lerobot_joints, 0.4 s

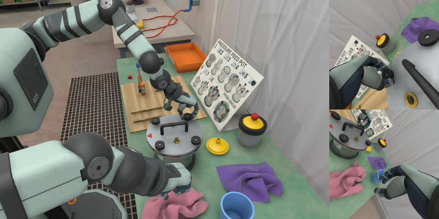R joints 151 70 27 118 42 -3 -71, 469 -314 259, 0 0 -100, 91 42 0, 22, tips 13 22 105, 20 56 105, 5 56 105, -8 34 56. L joints 109 1 49 83 51 13 -2, 588 38 166, 0 2 -100, -99 -10 0, 25, tips 14 -21 105, 19 -58 105, 6 -58 105, -9 -36 47. Torso joints 811. Camera 427 -577 719, 9 77 -63, 99 -14 -3
{"right_j1.pos": 151.1, "right_j2.pos": 69.7, "right_j3.pos": 26.5, "right_j4.pos": 117.9, "right_j5.pos": 42.2, "right_j6.pos": -2.8, "right_j7.pos": -70.8, "right_grip.pos": 27, "right_thumb_x.pos": 12.6, "right_thumb_y.pos": 21.9, "right_thumb_z.pos": 104.7, "right_index_x.pos": 19.6, "right_index_y.pos": 56.4, "right_index_z.pos": 105.2, "right_middle_x.pos": 5.3, "right_middle_y.pos": 56.4, "right_middle_z.pos": 105.4, "right_ring_x.pos": -8.5, "right_ring_y.pos": 33.7, "right_ring_z.pos": 55.6, "left_j1.pos": 109.4, "left_j2.pos": 1.3, "left_j3.pos": 48.9, "left_j4.pos": 83.1, "left_j5.pos": 51.5, "left_j6.pos": 13.4, "left_j7.pos": -1.7, "left_grip.pos": 31, "left_thumb_x.pos": 13.8, "left_thumb_y.pos": -20.6, "left_thumb_z.pos": 104.6, "left_index_x.pos": 19.4, "left_index_y.pos": -57.7, "left_index_z.pos": 105.3, "left_middle_x.pos": 5.6, "left_middle_y.pos": -58.2, "left_middle_z.pos": 104.9, "left_ring_x.pos": -8.5, "left_ring_y.pos": -35.7, "left_ring_z.pos": 47.1, "t1.pos": 811.4}

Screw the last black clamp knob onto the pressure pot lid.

{"right_j1.pos": 151.1, "right_j2.pos": 69.8, "right_j3.pos": 26.5, "right_j4.pos": 117.8, "right_j5.pos": 42.2, "right_j6.pos": -2.9, "right_j7.pos": -71.0, "right_grip.pos": 27, "right_thumb_x.pos": 12.7, "right_thumb_y.pos": 21.5, "right_thumb_z.pos": 104.8, "right_index_x.pos": 19.6, "right_index_y.pos": 56.4, "right_index_z.pos": 105.2, "right_middle_x.pos": 5.3, "right_middle_y.pos": 55.8, "right_middle_z.pos": 105.4, "right_ring_x.pos": -8.6, "right_ring_y.pos": 33.7, "right_ring_z.pos": 55.8, "left_j1.pos": 111.4, "left_j2.pos": 7.4, "left_j3.pos": 45.1, "left_j4.pos": 87.9, "left_j5.pos": 36.2, "left_j6.pos": 12.5, "left_j7.pos": -20.5, "left_grip.pos": 12, "left_thumb_x.pos": 14.5, "left_thumb_y.pos": -49.4, "left_thumb_z.pos": 93.0, "left_index_x.pos": 17.7, "left_index_y.pos": -43.3, "left_index_z.pos": 101.2, "left_middle_x.pos": 4.9, "left_middle_y.pos": -43.0, "left_middle_z.pos": 99.1, "left_ring_x.pos": -8.5, "left_ring_y.pos": -35.8, "left_ring_z.pos": 47.0, "t1.pos": 811.3}
